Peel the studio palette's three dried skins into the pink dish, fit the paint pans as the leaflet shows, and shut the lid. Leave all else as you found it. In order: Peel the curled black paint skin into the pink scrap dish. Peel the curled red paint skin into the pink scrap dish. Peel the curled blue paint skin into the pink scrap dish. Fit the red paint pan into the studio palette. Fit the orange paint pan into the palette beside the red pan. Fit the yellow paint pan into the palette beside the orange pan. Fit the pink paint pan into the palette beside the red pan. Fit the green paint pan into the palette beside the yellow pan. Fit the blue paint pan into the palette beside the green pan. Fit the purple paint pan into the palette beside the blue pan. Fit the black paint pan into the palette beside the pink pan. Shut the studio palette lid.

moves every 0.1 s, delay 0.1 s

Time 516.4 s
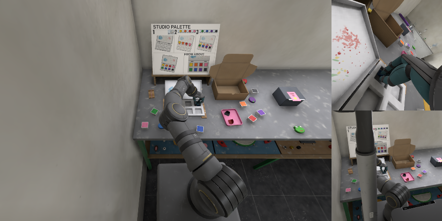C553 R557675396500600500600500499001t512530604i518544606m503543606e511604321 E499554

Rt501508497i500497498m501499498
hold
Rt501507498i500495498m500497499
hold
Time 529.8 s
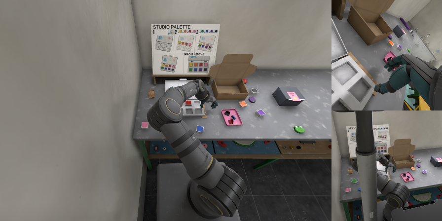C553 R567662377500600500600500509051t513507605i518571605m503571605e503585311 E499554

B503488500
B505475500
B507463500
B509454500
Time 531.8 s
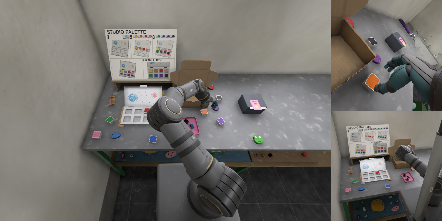C553 R566662377500600500600500509051t513507605i518571605m503571605e503585311 E499554

R494505498
R495505498
R498502499
hold
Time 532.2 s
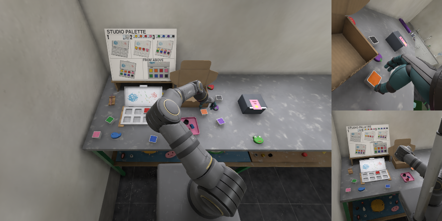C553 R565664377500600500600500509051t513507605i518571605m503571605e502585311 E499554

hold
R501507501500499500500t500501500i500499500m500499500
R502515502
R502520503500499500500
R501519502
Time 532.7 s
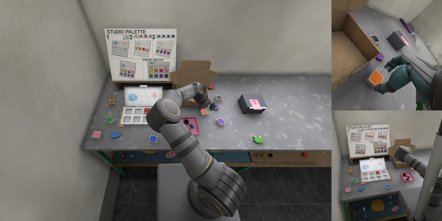C553 R565667377500600500600500510050t513508605i518571605m503571605e502587311 E499554

R501517501
R501515500
R501510500
hold
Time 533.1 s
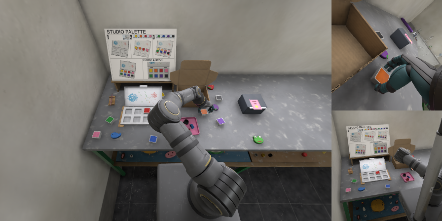C553 R565674378500600500599500510050t513508605i518570605m503570605e502590313 E499554

hold
Rt500503500i500497500m500497500
Rt500505500i500495500m500495500
Rm500495500
Rt500504500i500495500m500495500
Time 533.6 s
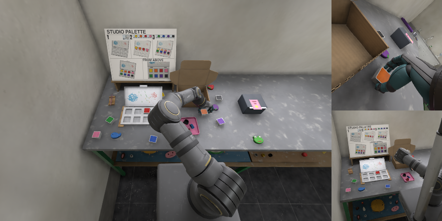C553 R565674378500600500599500510044t513511605i518567605m503567606e502591314 E499554

Rt500504500i500495500m500495500
Rt500504500i500495500m500494500
Rt500504500i500495500m500494500
Rt500503500i500498500m500499500
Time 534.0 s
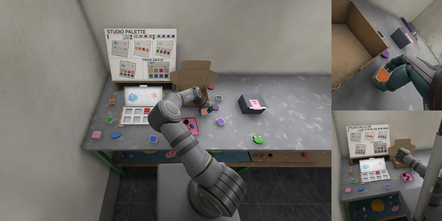C553 R565674378500600500599500510035t513513605i518561606m503561606e502591314 E499554

Rt500510499i499495499m500498499
Rt501517497i499491498m500496498
Rt501519496i499490498m500494498
Rt501520495i500488497m501492498
Ri500487497
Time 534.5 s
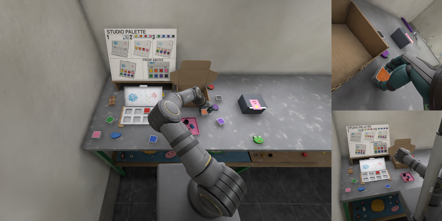C553 R565674378500600500599500510033t513516605i518561605m503562605e502591314 E499554

hold
hold
R497489499500497500500
R491479499500495500500
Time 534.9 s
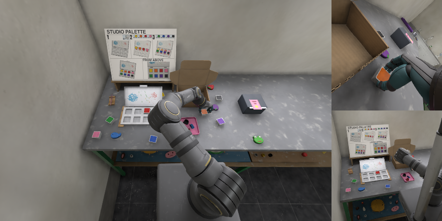C553 R565674378500600500599500510033t513516604i518561605m504562606e502591314 E499554

R478471498500489500500
R465469497500484500500
R456470497500480500500
R451473497500480500500
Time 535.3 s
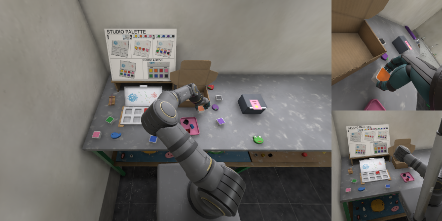C553 R555664377500600500597500526033t513516604i518561605m504562606e499583307 E499554

R449477498500480500500
R448480500500480500500
R447485501500479500500
R446488503500479500500
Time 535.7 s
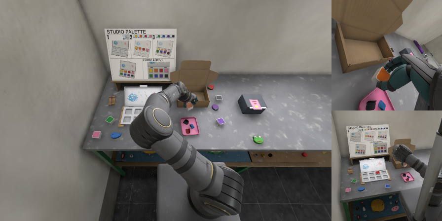C553 R536655377500600500586500551033t513516604i518561605m504562606e494575295 E499554

R446492503500479500500t502519496
R445495504499480500500
R445498504499480500500
R445500504500480501500
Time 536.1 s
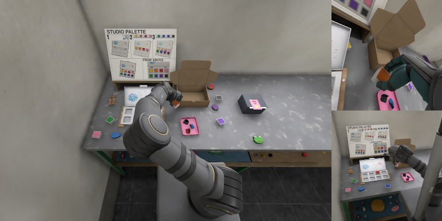C553 R515652378501600500569499572033t513515605i518561605m504561606e492572287 E499554

R445503504500479501500
R445505504500479501500
R445507503500479500500
R446508503500480501500e494509501
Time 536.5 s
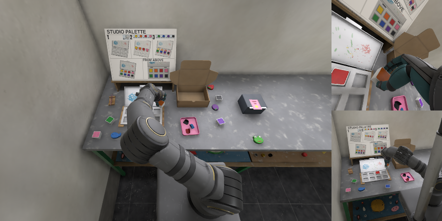C553 R494654380500600500547500588033t513515605i518561605m504561606e491572285 E499554

R446510502500480501500
R447512502500480501500
R448516502500479500500
R453519502500480501500
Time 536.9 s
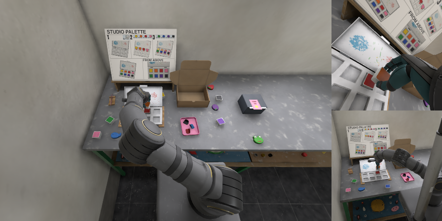C553 R470659381501600500519500598033t513515605i518561605m504561606e488578287 E499554

R465521501500484501500
R478519501500488501500
R490512500
hold
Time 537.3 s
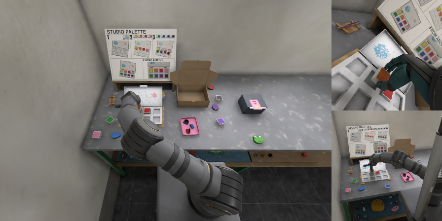C553 R460666381500600500503500600033t513515605i518561605m504561606e488581290 E499554

hold
hold
R501506500500499500500
R500513500
R500515500
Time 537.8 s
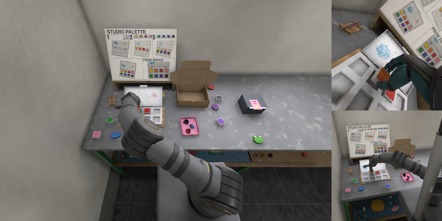C553 R460667381500600500501500600033t513515605i518561605m504561606e488582291 E499554

R501513500
R501510500
R501509500t502514497i500491498m499494498
R501505499t501505499i500497499m500498499
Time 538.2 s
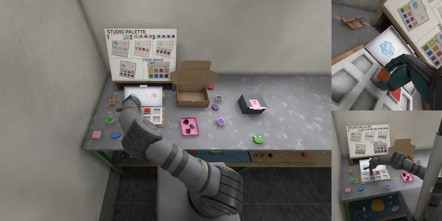C553 R459672381500600500501500600033t513515605i518561605m504561606e487585292 E499554

R501501498t500499500i500501500m500501500
Rt499499500m501502500
Rt499498500i500502500m500502500
R501499500t500498500i500502500m500502500
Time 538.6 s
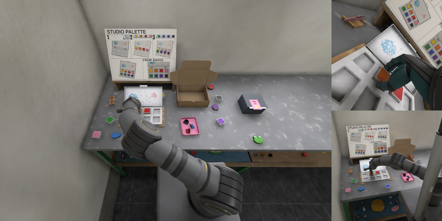C553 R459674381500600500501500600037t513514605i518563605m504563606e487586292 E499554

Rt500496500i500503500m500504500
Rt500498500i500503500m500503500
R501497500
R502489501t500501500
R506479502501499501500t500498500i499503500m500503500
